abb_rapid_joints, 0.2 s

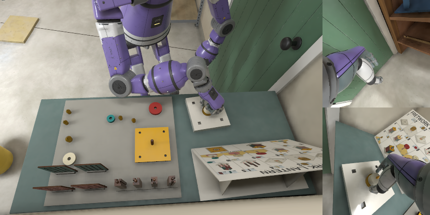R joints 56 12 -54 111 15 -87 33, 448 60 873, -1 -1 -100, 89 46 -1, 32, tips 15 14 124, 15 79 125, 6 43 72, -10 40 64. L joints 31 35 -96 62 -17 -55 158, 168 302 471, -5 -6 -100, -64 -77 8, 40, tips 15 -19 124, 21 -74 125, 4 -74 125, -12 -75 122. Torso joints 450. Base. Camera 682 -299 1572, -41 22 -89, 43 90 2
T_ROB_R: MoveAbsJ [55.7,12.3,-54.0,110.7,14.8,-86.9,33.1], vmax, fine, tool0;
T_ROB_R: g_MoveTo 31.9;
T_ROB_R: Set_thumb [15.3,14.3,124.1];
T_ROB_R: Set_index [14.9,79.2,125.4];
T_ROB_R: Set_middle [6.4,43.3,72.1];
T_ROB_R: Set_ring [-10.1,39.8,63.9];
T_ROB_L: MoveAbsJ [31.1,34.7,-95.7,61.6,-17.4,-54.6,157.8], vmax, fine, tool0;
T_ROB_L: g_MoveTo 39.9;
T_ROB_L: Set_thumb [15.2,-19.2,124.1];
T_ROB_L: Set_index [20.9,-73.8,125.2];
T_ROB_L: Set_middle [4.1,-74.4,125.2];
T_ROB_L: Set_ring [-12.4,-75.1,121.7];
Set_torso [450.4];
Set_base [0.0,0.0,0.0];

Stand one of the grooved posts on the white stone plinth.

T_ROB_R: MoveAbsJ [57.8,11.6,-52.3,113.1,16.8,-91.3,32.9], vmax, fine, tool0;
T_ROB_R: g_MoveTo 32.3;
T_ROB_R: Set_thumb [15.4,14.7,124.1];
T_ROB_R: Set_index [14.9,79.7,125.4];
T_ROB_R: Set_middle [6.4,43.6,73.9];
T_ROB_R: Set_ring [-10.1,40.0,65.5];
T_ROB_L: g_MoveTo 40.2;
T_ROB_L: Set_thumb [15.4,-18.9,124.2];
T_ROB_L: Set_middle [4.1,-74.7,125.4];
T_ROB_L: Set_ring [-12.4,-75.0,121.7];
